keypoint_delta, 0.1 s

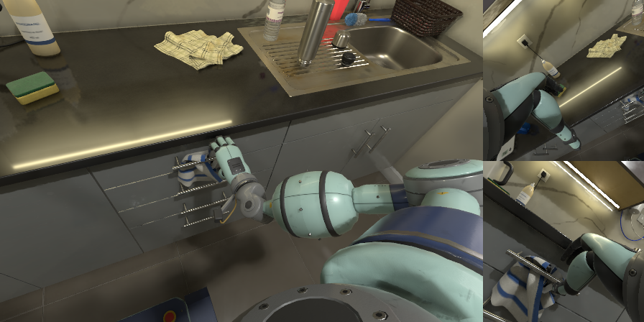R -9 549 421, -27 74 61, -30 -67 68, 50, tips 15 15 125, 21 79 125, 4 79 126, -13 80 122. L -256 144 261, 0 100 0, 39 0 -92, 96, tips 15 12 123, 21 -106 124, 4 -106 125, -13 -107 122. Camera 1342, 9 79 61, 99 -11 0

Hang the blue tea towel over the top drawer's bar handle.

R506489484504509490495489511t500492500i500507500m500507500r500507500 L500500500
